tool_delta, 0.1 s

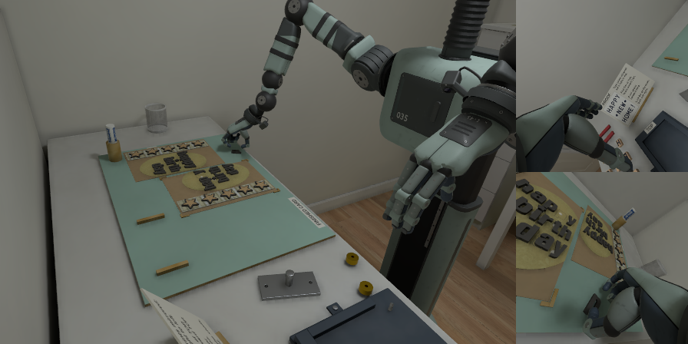R -52 553 1109, 0 100 -1, -100 0 4, 21, tips 14 16 91, 14 63 91, 5 37 62, -9 34 55. L 211 237 344, 0 100 0, 87 0 49, 81, tips 13 10 103, 18 -89 104, 3 -89 105, -11 -90 102. Base. Camera 584, 2 50 86, 100 -5 0

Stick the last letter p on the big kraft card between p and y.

R497500500500500502501t500500500i500500500m500500500r500500500 L500500500500500500500 B500500500
